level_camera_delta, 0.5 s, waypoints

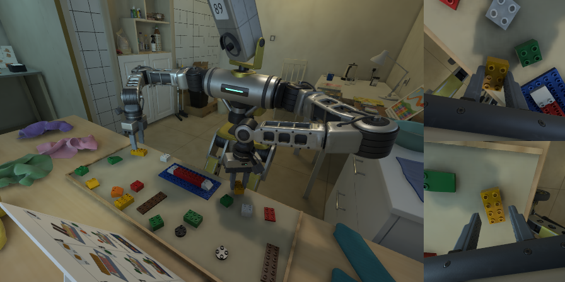R -300 433 722, 0 100 0, 22 0 98, 45. L 113 447 499, 0 100 0, -99 0 -13, 30. Base. Camera 493, 2 49 87, 100 -5 0

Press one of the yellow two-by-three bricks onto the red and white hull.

R500500500 L407469522500425500470 B500500500
